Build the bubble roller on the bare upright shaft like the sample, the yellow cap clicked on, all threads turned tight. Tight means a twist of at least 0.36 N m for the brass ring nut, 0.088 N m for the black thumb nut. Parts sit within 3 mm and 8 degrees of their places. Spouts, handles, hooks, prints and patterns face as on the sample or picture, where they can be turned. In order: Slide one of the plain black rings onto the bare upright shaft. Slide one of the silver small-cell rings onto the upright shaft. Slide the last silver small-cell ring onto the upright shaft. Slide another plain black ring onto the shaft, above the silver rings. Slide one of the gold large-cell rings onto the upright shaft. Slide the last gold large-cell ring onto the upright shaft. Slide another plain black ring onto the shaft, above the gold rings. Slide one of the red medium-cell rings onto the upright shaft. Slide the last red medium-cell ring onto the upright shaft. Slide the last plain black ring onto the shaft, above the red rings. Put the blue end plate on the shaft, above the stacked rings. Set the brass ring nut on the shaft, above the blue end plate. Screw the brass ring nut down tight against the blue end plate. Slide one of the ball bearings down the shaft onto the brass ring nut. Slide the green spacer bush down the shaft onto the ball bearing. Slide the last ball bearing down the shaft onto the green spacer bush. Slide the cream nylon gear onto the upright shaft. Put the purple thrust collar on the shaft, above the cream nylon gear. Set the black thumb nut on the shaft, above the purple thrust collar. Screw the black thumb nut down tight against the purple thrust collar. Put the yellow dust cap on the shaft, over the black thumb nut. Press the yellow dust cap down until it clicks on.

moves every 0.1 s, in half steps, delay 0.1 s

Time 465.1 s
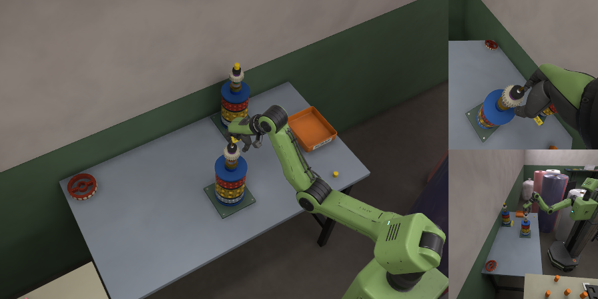C554 R519815484500600500420500560023t515521624i515575625m506544574r490540566e576819437

R446500497500494500500i500499500
R468500473500490500500i500501500
R466498469501490502500
R461498473501492502500t506506500
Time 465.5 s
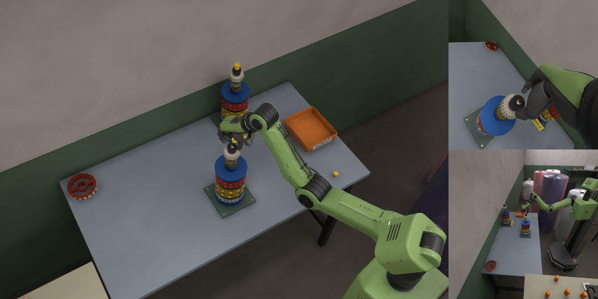C554 R511815484500600500418500557027t511516625i515572626m506544574r490540566e573813436

R499500473500494500500t507510500
R546502474t504510499
R555502488500502500500t500502500
R536498501500504500500t498498500
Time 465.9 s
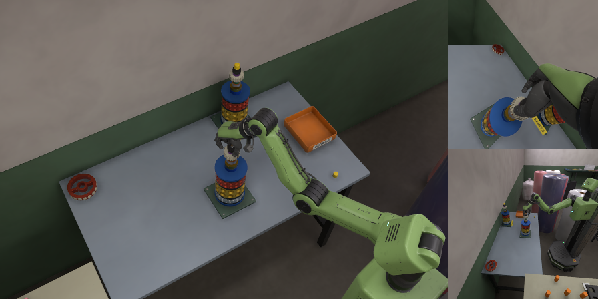C554 R511815478500600500416500554021t517523625i515573626m506544574r490540566e573817433

R518500511499506498500
R520500521499506498500i499493499
R520500521500506500500i498492499
Ri498489499
